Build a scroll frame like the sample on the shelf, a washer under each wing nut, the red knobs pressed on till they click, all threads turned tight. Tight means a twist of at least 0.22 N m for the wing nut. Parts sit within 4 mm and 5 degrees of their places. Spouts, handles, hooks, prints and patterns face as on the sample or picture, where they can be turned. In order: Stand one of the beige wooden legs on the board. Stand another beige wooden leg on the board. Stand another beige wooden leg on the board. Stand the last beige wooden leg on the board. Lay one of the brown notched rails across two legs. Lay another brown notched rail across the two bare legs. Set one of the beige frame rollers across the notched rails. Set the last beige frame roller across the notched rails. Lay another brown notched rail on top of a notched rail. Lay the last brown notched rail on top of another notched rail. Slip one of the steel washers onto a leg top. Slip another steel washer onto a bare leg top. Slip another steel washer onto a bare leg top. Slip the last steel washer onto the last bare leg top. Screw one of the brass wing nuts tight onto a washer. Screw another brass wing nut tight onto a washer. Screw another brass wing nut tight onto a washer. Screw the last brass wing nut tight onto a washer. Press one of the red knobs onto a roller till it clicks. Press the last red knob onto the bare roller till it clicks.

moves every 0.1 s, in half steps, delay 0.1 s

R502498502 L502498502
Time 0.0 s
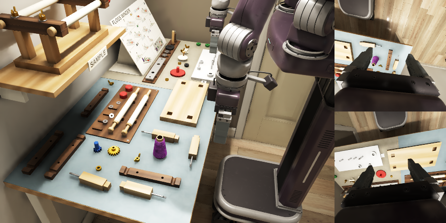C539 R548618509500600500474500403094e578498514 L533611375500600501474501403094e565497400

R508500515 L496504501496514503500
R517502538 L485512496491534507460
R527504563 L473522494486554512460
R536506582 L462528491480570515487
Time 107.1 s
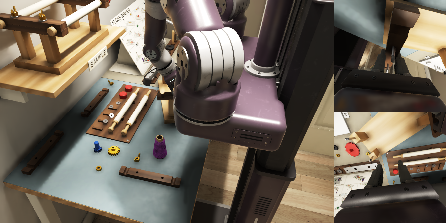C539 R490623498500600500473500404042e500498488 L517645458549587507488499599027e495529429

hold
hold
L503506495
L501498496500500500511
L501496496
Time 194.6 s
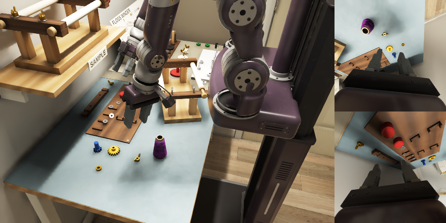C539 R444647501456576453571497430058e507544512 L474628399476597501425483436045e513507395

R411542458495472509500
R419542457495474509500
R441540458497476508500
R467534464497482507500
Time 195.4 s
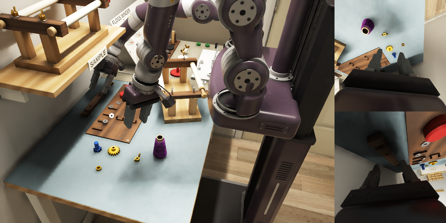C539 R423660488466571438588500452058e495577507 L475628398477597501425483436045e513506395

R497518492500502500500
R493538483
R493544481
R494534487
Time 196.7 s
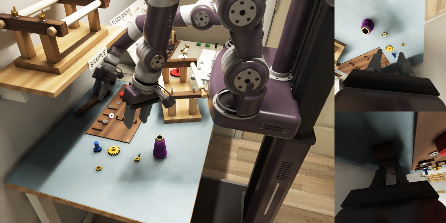C539 R421668485466571439587500451027e495587505 L474628398477597501425483436045e513507395

R502476500498502500500 L502496512499512506505
R502456498498502498500 L502494526498524512500
R508442499493504493500 L505492534496530517500
R522440499486510484500 L505490538497534519500
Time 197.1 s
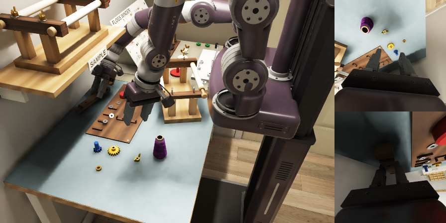C539 R421663485465570438587499450027e494582505 L474627402471596503420478444050e517508396

R530440498478516477500 L504490542497536519500
R538440497474518471500 L505488546497538521500
R556434496466524460500 L507482562495548525500
R578428497458530447500e508464513 L507478580496560531500e508492515
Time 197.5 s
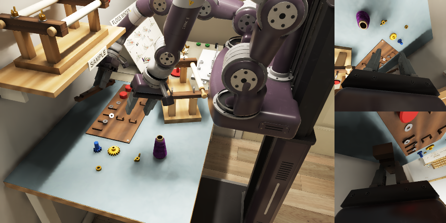C539 R427651484469565431578476442027e495571507 L475625411459591509412464468050e529511396

R596428496453532440500e520478513 L511476593499566535500e487486522
R602434495451534438500e530486512 L514476599503566534500e478490527
R605438497453534438500e532486512 L514474601507562531500e474496528
R607440497450534436500 L517476603512560529500e475506526
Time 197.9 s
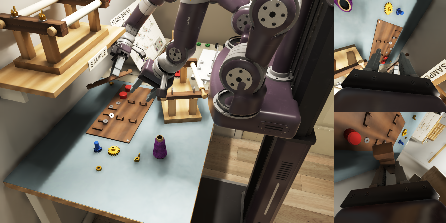C539 R446637484475551418543429444027e503560512 L477621430447579530419443509050e529510400

R607444497450532434500 L519478604520556523500
R603446497448532435500 L521478604527554518500
R597448498447532439500 L520480598530550512500
R593450499447532441500 L518480594533548507500
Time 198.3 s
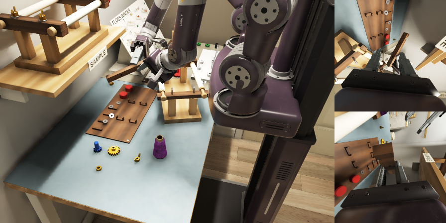C539 R467626483472531409493405470027e513551517 L480616451453565560437428528050e525512405

R587450500445530443500 L516484585536544501500
R579452501446530447500 L515490575536540495500
R563458501456526458500 L512496555531532493500
R549466501465520469500 L507500537525524492500
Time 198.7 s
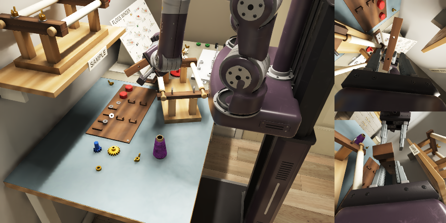C539 R484617484459510410454412512027e523546523 L483614469475547584445421528050e514518410

R530478500479512481500 L503500518
R512492498491504493500 L501500504506504497500
L502498498
hold
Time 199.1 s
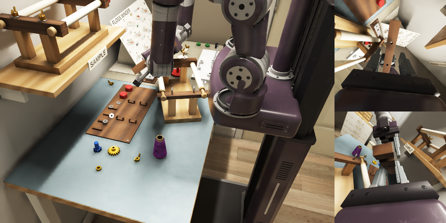C539 R489613484453503412446420526027e527545526 L484614473483540590445421525050e507524412

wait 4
L501500496
hold
L502498498
hold
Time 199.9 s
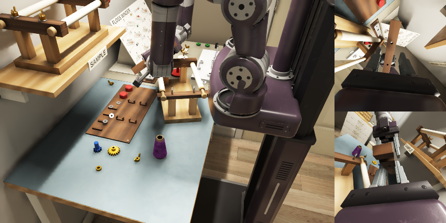C539 R489613484453503412446420526027e527545526 L484614472483540590445421525050e507524412

L499504508
L494514525502502500500
L490520540502502498500
L490520542
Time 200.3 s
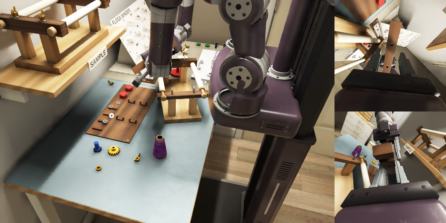C539 R489613484453503412446420526027e527545526 L483616476484540590445421525050e506525414

L494514531
L500506514
hold
hold
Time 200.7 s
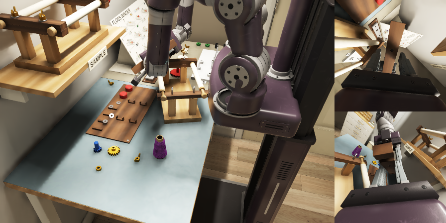C539 R489613484453503412446420526027e527545526 L482619482485540590444421525050e504529419

L501498496500500500460
L502498498500500500460
L502498498500500500461
hold
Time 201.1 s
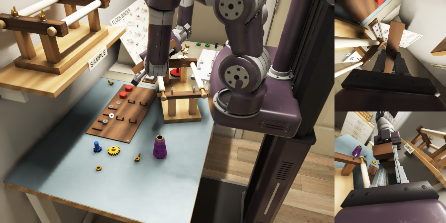C539 R489613484453503412446420526027e527545526 L482619482485540590444421525027e504529419

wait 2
R502498498500500500518
R505498503
R515496522 L500498498
R523498545502502502500 L504498497498500502500
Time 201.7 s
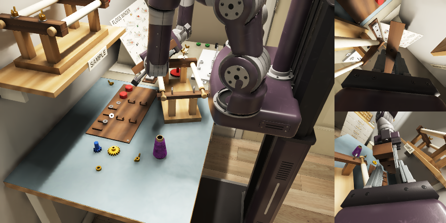C539 R490613485453503412446420526045e527545526 L482619482485540590444421525027e504529419

R509504563509510509500 L525502490487500510500
R490512572518520516500 L546504485474502518500
R466518574532530524500 L564506483462506530500
R448522574542538528500 L573510486455512537500
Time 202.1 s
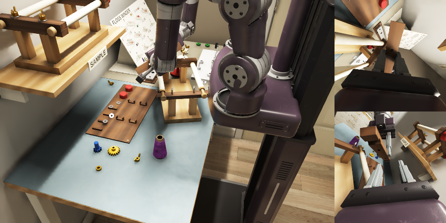C539 R490615499444507417455414523045e533545532 L487620480481549585452420536027e509525419

R442522575548540527500 L573512489449520540500
R443522581552540525500 L568514494447524536500
R449520584555540520500 L558516498445522524500
R456518585557538516500 L548518497445518512500
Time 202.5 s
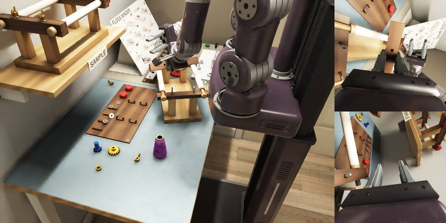C539 R478620516422519441476403500045e536544533 L502623478475572565480430569027e527517420

R464514586560536512500 L535520493447512496500
R470512589562534507500 L527524488451504481500
R478510588563532501500 L521530481452500477500
R486508587564530495500 L525532474452498477500
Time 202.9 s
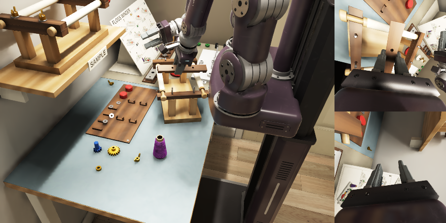C539 R471623535409531473479409465045e538541530 L510628477484592536483462591027e533514423

R496506585563528489500 L540530468452504479500
R504504586563526485500 L558522465457510482500
R516502581562524479500 L558502469470512488500
R523500576561522471500e515480462 L549486477485512492500e511498506
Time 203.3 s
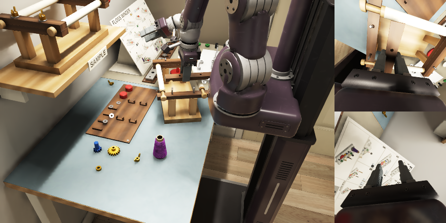C539 R470624553410543507463434434045e540537526 L519633471498600505485495599027e532517432

R532496566555518464500e506488473 L528486486e513494490
R538494557553516458500 L511494490498502498500
R547492546547512451500
R553490529541506446500
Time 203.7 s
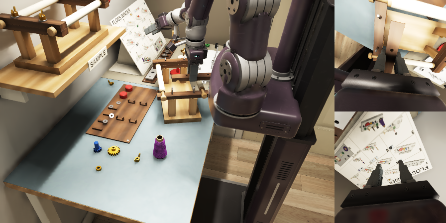C539 R477624567426557536443475422045e542533519 L524631469501600500489500599027e534516431

R553488504530498441500
R551486478520490441500e519468449
R547492447502480443500e511458462 Le500498500
R544500423484474446500e505454475 Le500500498
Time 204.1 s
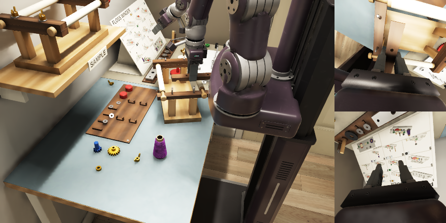C539 R488622566451574546444514418045e546526509 L524631469501600500489500599027e534516431

R551506418475476449500
R559508419469478450500
R572506423465480453500
R579502432465482454500 L502498498
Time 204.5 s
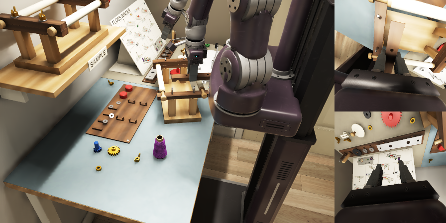C539 R499623550475594524465514408045e547518505 L524631469501600500489500599027e534516431

R577498448468488460500
R570496464471496468500
R546498479481500479500
hold
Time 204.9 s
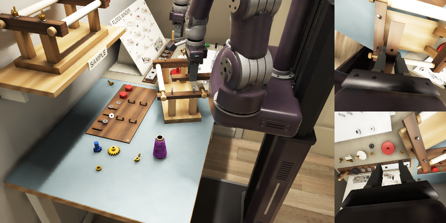C539 R513623541498600502473501404045e548515506 L524631469501600500489500599027e535516431

hold
hold
hold
hold
R501498496
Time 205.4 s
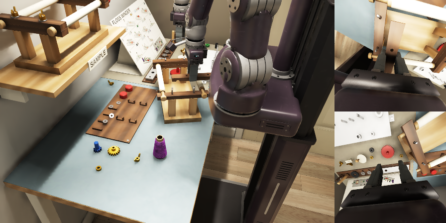C539 R514623541500600500473500404045e547516507 L524631469501600500489500599027e535516431

hold
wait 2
L483500482
L463500465
L448500451
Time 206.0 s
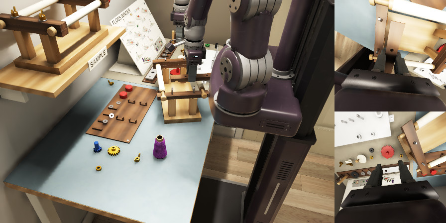C539 R514623540500600500473500404045e548515507 L522632467501600500489500599027e534516431

L444500449500498502500
L453502456
L467504470
L486504484
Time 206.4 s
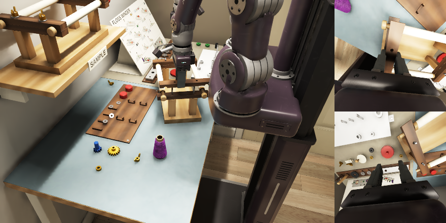C539 R514623540500600500473500404045e548515507 L511632458501600500487500599027e528515426

L495500493
hold
L502498498
hold
L502502498
hold
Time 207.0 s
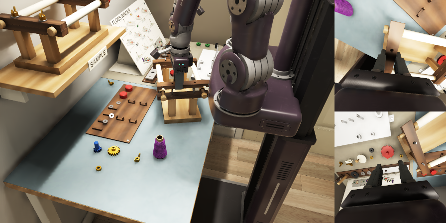C539 R514623540500600500473500404045e548515507 L510633457500600500488500599027e527515425

L502504498
L502504498
L503506495
L505506495
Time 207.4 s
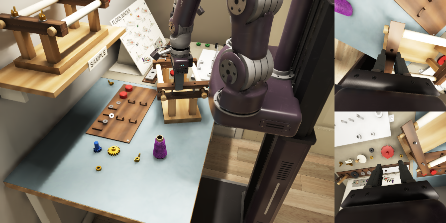C539 R514623540500600500473500404045e548515507 L510634457500600500488500599027e527516426

L505504495
L505502495
L501502496
L500502498
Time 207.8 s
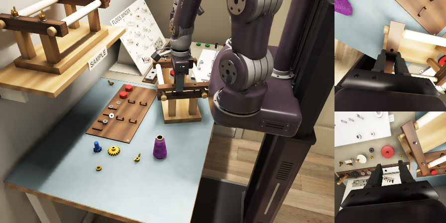C539 R514623540500600500473500404045e548515507 L510635456500600500488500599027e527516426

L500504500
L500506500
L500508498502500500500
L500508498
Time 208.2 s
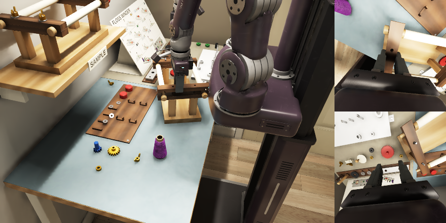C539 R514623540500600500473500404045e548515507 L510636456500600500488500599027e526517427

L502506498
hold
L502498498
hold
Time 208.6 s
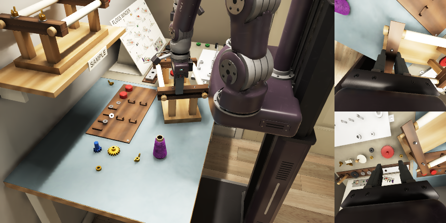C539 R514623540500600500473500404045e548515507 L510638456501600501488499599027e526518428

hold
L500506498
L498514500
L498512500
L500508500500500500500
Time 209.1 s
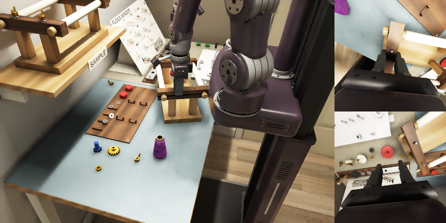C539 R514623540500600500473500404045e548515507 L510640457501600500488500599027e525519429

L500504498
L500504498500500500511
hold
L502496498
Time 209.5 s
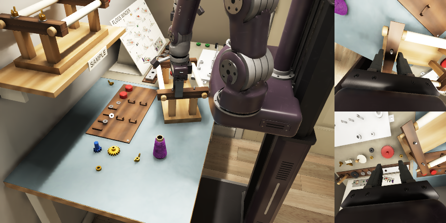C539 R514623540500600500473500404045e548515507 L510641457501600500488500599038e524520430

L502478498
L502458498
L502446498
L502448498
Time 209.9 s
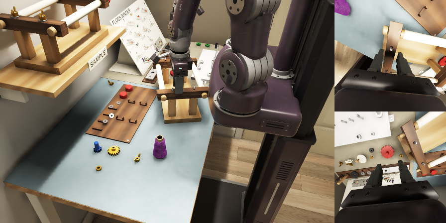C539 R514623540500600500473500404045e548515507 L510635457501600500488500599038e526517427

L502468498
L500488498
hold
hold
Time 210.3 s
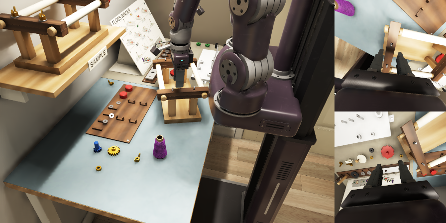C539 R514623540500600500473500404045e548515507 L510629457501600500488500599038e528513423

hold
B498493500
B494482500
B490469500
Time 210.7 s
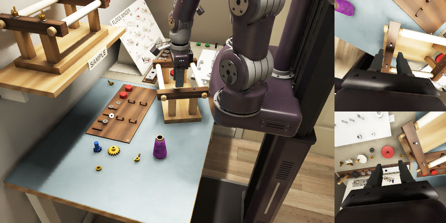C539 R515623541500600501473501404045e548515507 L510630457501600501488499599038e529513424

B486458500
L507498507 B483448500
B481442500
B480439501
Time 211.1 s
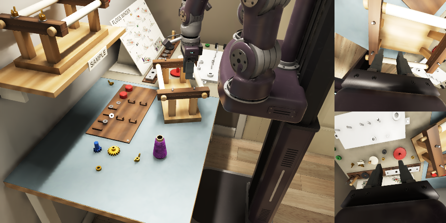C539 R526623558500600500473500404045e558515522 L522629474501600500488500599038e538513439

B480439501
B481443500
B483449500
B486458500
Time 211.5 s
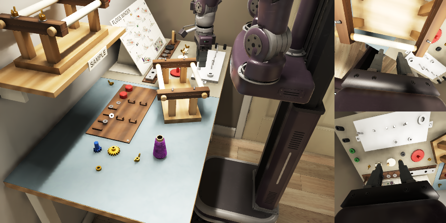C539 R540624581500600500473500404045e572515544 L536629497501600500488500599038e553513461

B490469500
B494482500
hold
R497498494
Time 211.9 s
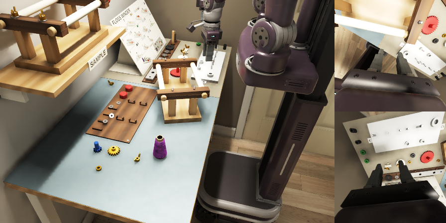C539 R547623591500600500473500404045e580515556 L543629507501600500488500599038e561513473

hold
hold
hold
hold
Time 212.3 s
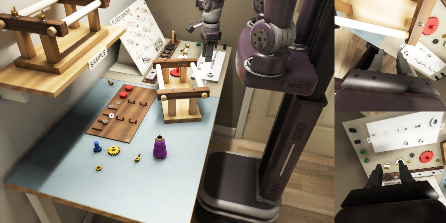C539 R546623590500600500473500404045e580515556 L542630506501600500488500599038e561513473

hold
hold
L475500483501498504500
L449498471499494508505
